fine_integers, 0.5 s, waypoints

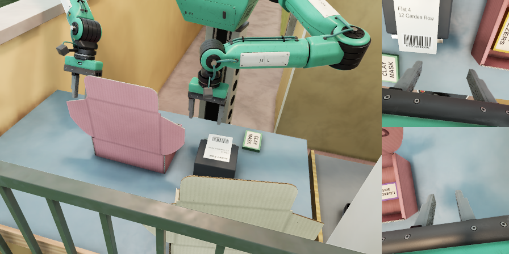R 670 -203 914, 41 7 -91, 18 -98 1, 36. L 556 199 909, 1 0 -100, 18 -98 0, 80. Base. Camera 1261 472 1461, -71 -32 -62, -45 89 6
66953,-20331,91363,-30242,-2756,-6628,3580,55602,19879,90877,31247,2854,123,8019,0,0,0

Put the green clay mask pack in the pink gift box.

66964,-20260,91376,-30249,-2755,-6632,3580,44282,34076,85693,31248,2981,71,8019,6,12,3
